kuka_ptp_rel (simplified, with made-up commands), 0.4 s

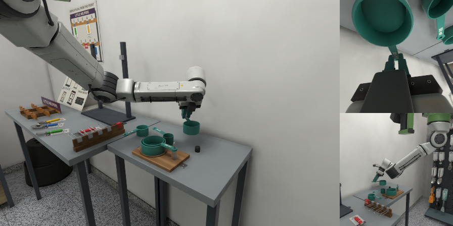R joints -54 51 88 90 161 100 -103, 887 211 105, 17 52 -84, -95 31 0, 15. Torso joints 526. Base. Camera 415 -465 388, 47 83 -32, 87 -50 -1

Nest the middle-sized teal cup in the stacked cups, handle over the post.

PTP_REL {A1 -12.62, A2 0.11, A3 8.96, A4 17.51, A5 0.71, A6 -6.02, A7 17.17}
GRIP(0.0)
